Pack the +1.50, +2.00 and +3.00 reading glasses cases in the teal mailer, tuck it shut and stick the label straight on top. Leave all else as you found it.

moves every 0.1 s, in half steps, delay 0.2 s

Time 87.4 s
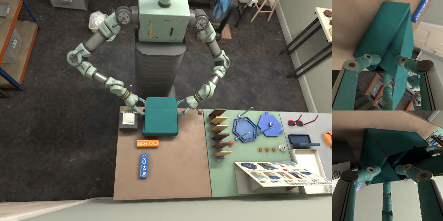C566 R507797374571560462564423499034t500474647i522513647m478511647e406748432 L567798376432561459498443418034t500524647i522487647m478487647e641766463

R479484527 L519480527t500529498i524486499m468483498
R455476521i501499500m503501499 L543472525t500523499i525485499m464481495
R434466512502502502500m499500500 L563466520t500513501i519489499m474486497
R414458495504510504500m495499501 L566464514500496512500t500508501m490494500
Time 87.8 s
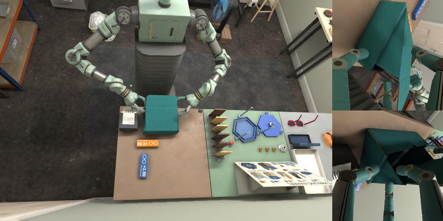C566 R505795378571560463565424498035t500473647i522515646m483515645e404747434 L568795380432561459498442418099t500562646i547473647m450471646e643765465

R409452477510520506500i500499500m494499501 L558462510499492524500m502501503
R420452443516530505500 L544458507499488538500i502499500
R437452412522536505500 L534452505499484544500m504502502
R460458383524538501500 L528446501500482548500
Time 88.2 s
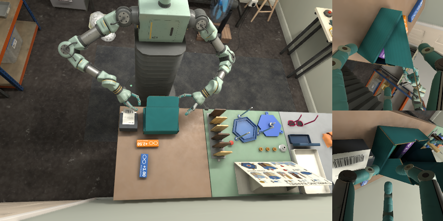C566 R491788376566564460566425490037t500473647i523514646m478513646e396735438 L578788382428554457506443418129t500572647i562464646m435463646e649760472

R478464367524536499500 L524442501502482548500
R495470358522532495500 L522438499502482550500
R507474356522530493500 L520436499502482550500
R519480355522528491500 L516434497502482550500
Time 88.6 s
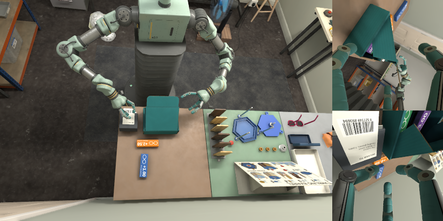C566 R486782357558569457562428469038t500473647i523514646m477514646e400732429 L582779382421536450527447419129t500572647i562464647m437464647e649763479

R529486357522526489500 L514434498502482550500
R543496361524524487500 L512432496504482550500
R560508368526524485500 L512434496504482550500
R580528387531524481500 L512434494506482550500e458538513
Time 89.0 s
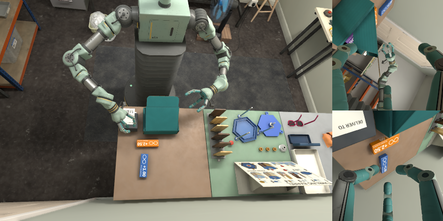C566 R489779334556571457553430452038t500473647i523514646m477514646e412733414 L584768381419515443547458422129t500572647i562464647m437464647e645767484

R597546409535522481500 L512434494506484550500
R610564440537520479500 L510434492508484550500
R617574466539516481500 L508434490508486550500
R620580490537514481500 L506436488508486550500
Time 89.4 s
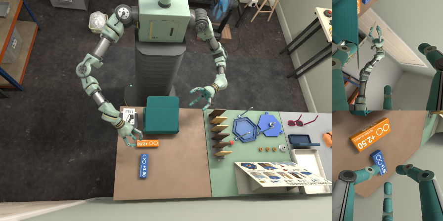C566 R503785318559572464539436434038t500473647i523514646m477514646e433736401 L586757379424497436563476426129t500572647i562464647m437464647e639773486

R616582504535510483500 L504436486508486550500
R600572511530508485500 L501438484510486550500
R580558511524506487500 L501442482512488550500
R550536508 L499444480514490550500
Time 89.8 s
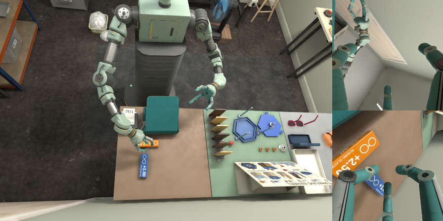C566 R521797317564572474529446421038t500473647i523514646m477514646e454742395 L587747376432481430572497431129t500572647i562464647m437464647e633777486

L499446478514492550500
L497448474514492550500
L497450472516492550500e487506466
L495456468518494549500e503496464
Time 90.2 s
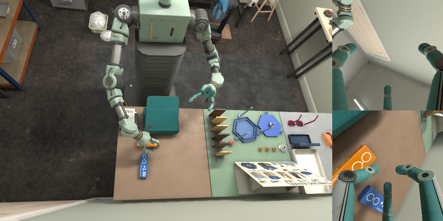C566 R527801318566572478526451417038t500473647i523514646m477514646e462743395 L588738373442470425573521435129t500572647i562464647m437464647e629779484

L493460466520496549500
L493462464520498547500
L491464464520498547500
L491468464522500547500
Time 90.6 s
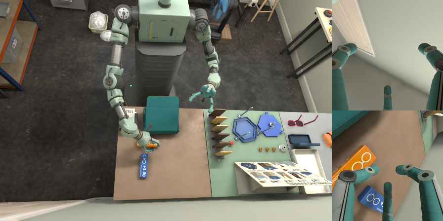C566 R527801318566572478526451417038t500473647i523514646m477514646e462743395 L587732368452464420567543440129t500572647i562464647m437464647e629779480

L493474462526500547500
L493482460529500545500
L491486456531500541500
L487488456533500539500
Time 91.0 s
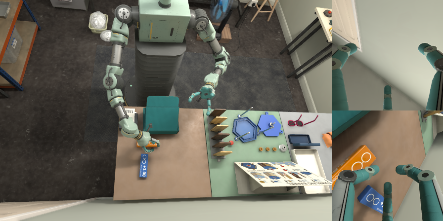C566 R527801318566572478526451417038t500473647i523514646m477514646e462743395 L586726361462463415551568447129t500572647i562464647m437464647e646764469

L483490457533500539500
L479494459537502537500
L475496461539502535500
L473500463541502533500
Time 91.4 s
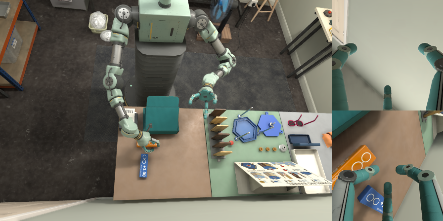C566 R527801318566572478526450417038t500473647i523514646m477514646e462743395 L585724354468470410538583459129t500572647i562464647m437464647e648758461

L471502465543502531500
L469504467545500529500e496456430
L467504469545500527500e492452428
L465506473547500524500
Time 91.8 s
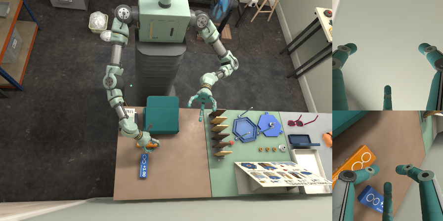C566 R527801318566572478526450417038t500473647i523514646m477514646e462743395 L581724348471484405521595478129t500572647i562464647m437464647e648753451

L461508477549498520500
L461510481551498518500
L459512485550496514500
L458512489550496512500
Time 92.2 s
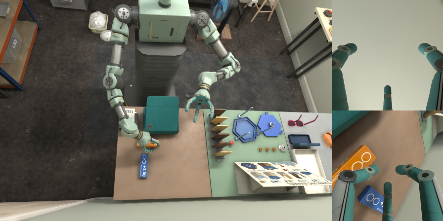C566 R527801318566572478526451417038t500473647i523514646m477514646e462743395 L575726343473507404507600505129t500572647i562464647m437464647e645745438

L456512491550496510500
L454512496552494508500
L454512498552494506500
L452514500552492504500
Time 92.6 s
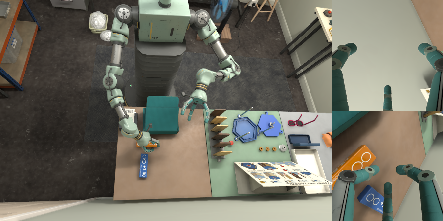C566 R527801318566572478526450417038t500473647i523514646m477514646e462743395 L570728341474527407501596528129t500572647i562464647m437464647e642741430

L454514502552492502500
L452514504552492500500
L452516506552492498500
L450516508552492496500
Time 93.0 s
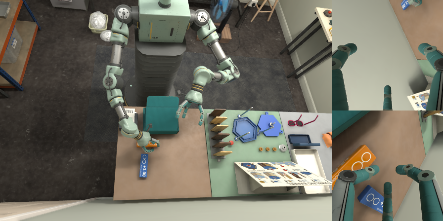C566 R527801318566572478526450417038t500473647i523514646m477514646e462743395 L562731341477554419497583556129t500572647i562464647m437464647e632731417

L452516510550492496500
L464512509538494497500
hold
hold
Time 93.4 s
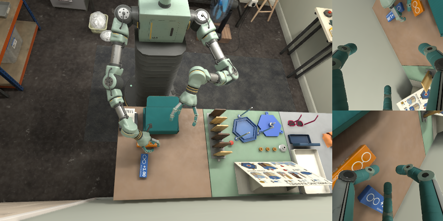C566 R527801318566572478526450417038t500473647i523514646m477514646e462743395 L555734342481573435495566575129t500572647i562464647m437464647e624721408

hold
hold
hold
hold
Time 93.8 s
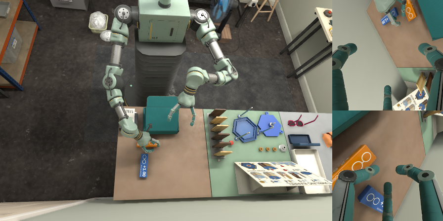C566 R527801318566572478526450417038t500473647i523514646m477514646e462743395 L554735342482576438495563578129t500572647i562464647m437464647e623719407

hold
hold
R500498506
hold
R500498506
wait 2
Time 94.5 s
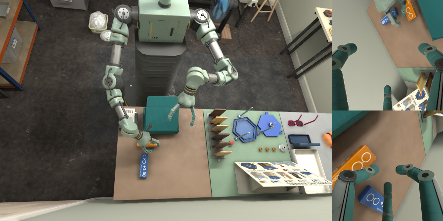C566 R527801318566572478526450417038t500473647i523514646m477514646e461743395 L554735342482576438495563578129t500572647i562464647m437464647e623719407

L484506505516498497500
L470514509530496495500
L454520512544494491500
L448524514548494488500
L448526516550494486500
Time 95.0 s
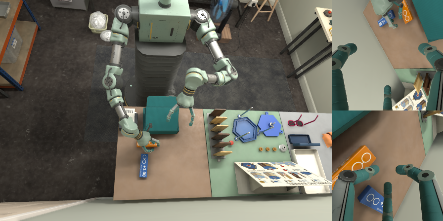C566 R527801318566572478526450417038t500473647i523514646m477514646e461743395 L552736343484581444495556583129t500572647i562464647m437464647e621717405

L451528518550496486500
L453532520550496484500
L455536521546498484500
L463536519540498485500
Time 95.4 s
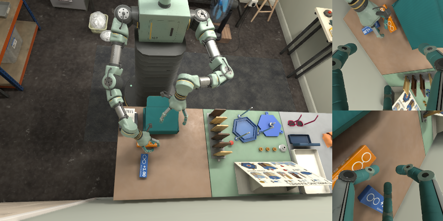C566 R527801318566572478526450417038t500473647i523514646m477514646e461743395 L544741346492595470496530595129t500572647i562464647m437464647e606706398

L472532515530500487500
L486522510518500491500
hold
L500506506
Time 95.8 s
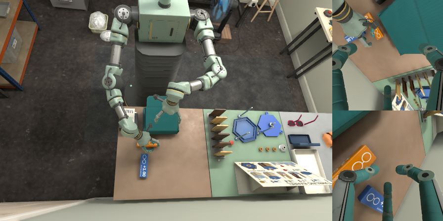C566 R527801318566572478526450417038t500473647i523514646m477514646e461743395 L539746349499599488497512599129t500572647i562464647m437464647e596702396

hold
hold
hold
R506502506 L501514516
